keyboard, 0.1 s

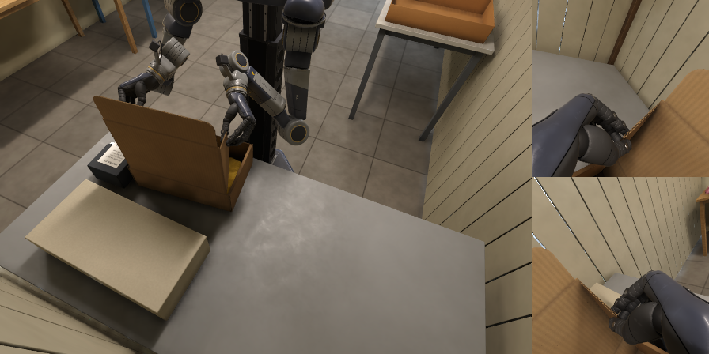R -372 600 645, 0 48 -88, -100 -1 -1, 1, tips 16 36 125, 21 53 126, 4 51 126, -12 48 121, -28 49 110. L -85 600 559, -48 48 -73, -83 1 55, 1, tips 16 -38 124, 21 -56 127, 4 -53 125, -12 -49 120, -28 -49 109. Base. Camera 1642, 3 81 59, 100 -4 0

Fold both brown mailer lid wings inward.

R> d2 s1 e1 x1 L> a2 f1 q1 x1
